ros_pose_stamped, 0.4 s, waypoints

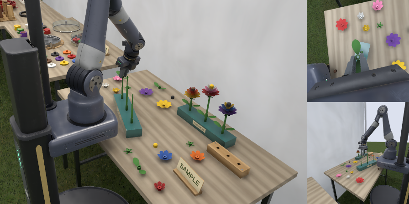R 343 192 196, -6 39 -92, 99 16 0, 15. Base. Camera -359 -1013 876, 52 69 -51, 82 -57 6
pose: {position: {x: 0.3434, y: 0.1921, z: 0.1963}, orientation: {x: -0.634, y: -0.746, z: -0.131, w: 0.153}}
gripper: {position: 0.0150}
base: {forward: 0.0000, left: 0.0000, turn_left: 0.000}

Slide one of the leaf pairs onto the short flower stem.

pose: {position: {x: 0.3518, y: 0.2063, z: 0.1886}, orientation: {x: -0.635, y: -0.746, z: -0.133, w: 0.152}}
gripper: {position: 0.0113}
